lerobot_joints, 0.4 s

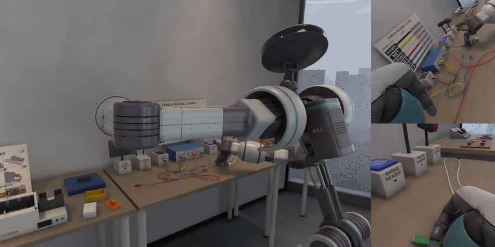R joints 55 33 -46 97 -3 -90 129, 807 -265 800, 54 11 -83, 20 -98 0, 0, tips 25 44 134, 27 68 137, 9 54 93. L joints 58 95 -38 108 -55 48 129, 595 482 1088, 16 -10 -98, -60 78 -18, 10, tips 22 -37 154, 23 -79 155, 9 -55 93. Torso joints 481. Base. Camera -472 917 1425, 81 -55 -18, -56 -83 0
{"right_j1.pos": 54.6, "right_j2.pos": 33.4, "right_j3.pos": -45.8, "right_j4.pos": 96.6, "right_j5.pos": -3.0, "right_j6.pos": -89.5, "right_j7.pos": 128.6, "right_grip.pos": 0, "right_thumb_x.pos": 24.8, "right_thumb_y.pos": 43.6, "right_thumb_z.pos": 134.0, "right_index_x.pos": 27.1, "right_index_y.pos": 68.2, "right_index_z.pos": 137.2, "right_middle_x.pos": 8.6, "right_middle_y.pos": 54.2, "right_middle_z.pos": 93.1, "left_j1.pos": 57.9, "left_j2.pos": 94.6, "left_j3.pos": -38.1, "left_j4.pos": 108.2, "left_j5.pos": -54.9, "left_j6.pos": 48.5, "left_j7.pos": 128.5, "left_grip.pos": 8, "left_thumb_x.pos": 22.0, "left_thumb_y.pos": -36.8, "left_thumb_z.pos": 153.7, "left_index_x.pos": 23.2, "left_index_y.pos": -78.9, "left_index_z.pos": 155.0, "left_middle_x.pos": 8.7, "left_middle_y.pos": -54.6, "left_middle_z.pos": 93.1, "t1.pos": 480.9, "forward.pos": 0.0, "left.pos": 0.0, "turn_left.pos": 0.0}

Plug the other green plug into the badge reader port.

{"right_j1.pos": 54.6, "right_j2.pos": 33.3, "right_j3.pos": -45.8, "right_j4.pos": 96.5, "right_j5.pos": -3.1, "right_j6.pos": -89.5, "right_j7.pos": 128.6, "right_grip.pos": 0, "right_thumb_x.pos": 24.9, "right_thumb_y.pos": 51.4, "right_thumb_z.pos": 129.4, "right_index_x.pos": 29.3, "right_index_y.pos": 61.3, "right_index_z.pos": 131.8, "right_middle_x.pos": 8.6, "right_middle_y.pos": 54.2, "right_middle_z.pos": 89.2, "left_j1.pos": 57.9, "left_j2.pos": 94.5, "left_j3.pos": -38.1, "left_j4.pos": 108.2, "left_j5.pos": -55.0, "left_j6.pos": 48.5, "left_j7.pos": 128.6, "left_grip.pos": 8, "left_thumb_x.pos": 21.8, "left_thumb_y.pos": -36.9, "left_thumb_z.pos": 153.7, "left_index_x.pos": 22.3, "left_index_y.pos": -79.5, "left_index_z.pos": 154.9, "left_middle_x.pos": 8.9, "left_middle_y.pos": -54.6, "left_middle_z.pos": 92.9, "t1.pos": 480.7, "forward.pos": 0.1, "left.pos": 0.0, "turn_left.pos": 0.0}
